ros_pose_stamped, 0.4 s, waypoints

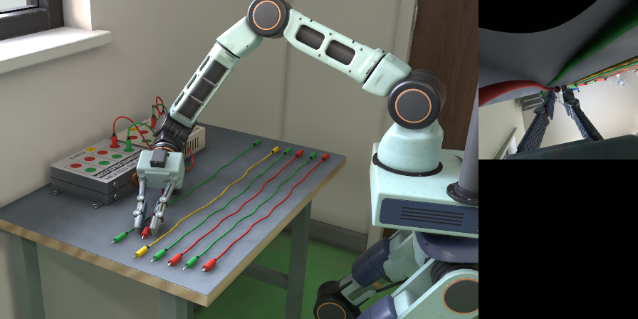R 553 227 20, -8 92 -38, -100 -8 0, 19. Base. Camera 200 1249 640, 15 -90 -40, -98 -18 3
pose: {position: {x: 0.5532, y: 0.2266, z: 0.0200}, orientation: {x: -0.610, y: 0.564, z: 0.410, w: 0.376}}
gripper: {position: 0.0187}
base: {forward: 0.0000, left: 0.0000, turn_left: 0.000}

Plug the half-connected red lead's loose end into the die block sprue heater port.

pose: {position: {x: 0.5531, y: 0.2265, z: 0.0177}, orientation: {x: -0.609, y: 0.566, z: 0.411, w: 0.374}}
gripper: {position: 0.0097}
